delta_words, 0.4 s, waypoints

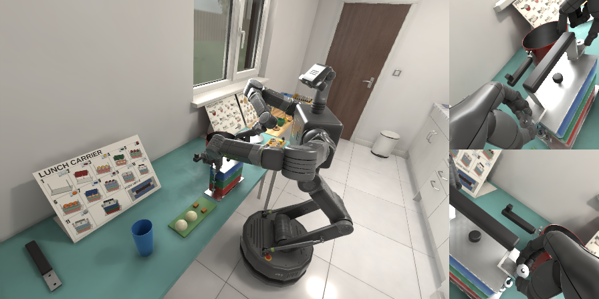R 134 572 964, -11 98 -14, -90 -3 43, 17, tips 12 31 123, 24 61 125, 7 64 124, -9 41 58, -21 40 52. L 5 574 790, 14 98 10, 40 4 -92, 16, tips 19 -31 124, 24 -61 125, 6 -62 124, -10 -41 58, -22 -41 52. Base. Camera 764, 4 51 86, 100 -9 0

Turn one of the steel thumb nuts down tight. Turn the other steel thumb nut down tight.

R left 1 up 1 tipaway 0 close 14t500500500i501500500m500500500r500500500l500500500 L right 0 tipaway 0 close 13t500500500i501500500m500501500r500500500l500500500 B500500500
